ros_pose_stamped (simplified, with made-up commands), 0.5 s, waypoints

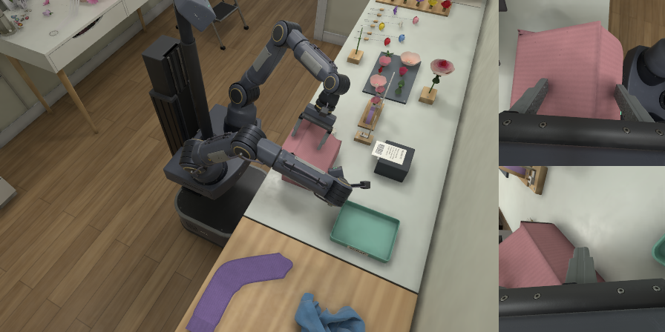R 590 -56 62, -12 71 -69, 50 -56 -66, 0. L 440 -10 156, -19 -50 -84, -98 0 22, 94. Base. Camera 668 -806 1117, -30 50 -81, 88 46 -4
right_pose: {position: {x: 0.5900, y: -0.0562, z: 0.0619}, orientation: {x: -0.882, y: -0.262, z: -0.046, w: 0.389}}
right_gripper: {position: 0.0000}
left_pose: {position: {x: 0.4399, y: -0.0096, z: 0.1555}, orientation: {x: 0.699, y: -0.659, z: 0.108, w: 0.257}}
left_gripper: {position: 0.0940}
base: {forward: 0.0000, left: 0.0000, turn_left: 0.000}

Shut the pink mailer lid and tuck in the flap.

right_pose: {position: {x: 0.5843, y: -0.0522, z: 0.0593}, orientation: {x: -0.885, y: -0.262, z: -0.042, w: 0.382}}
right_gripper: {position: 0.0003}
left_pose: {position: {x: 0.4401, y: -0.0095, z: 0.1549}, orientation: {x: 0.699, y: -0.659, z: 0.108, w: 0.256}}
left_gripper: {position: 0.0938}
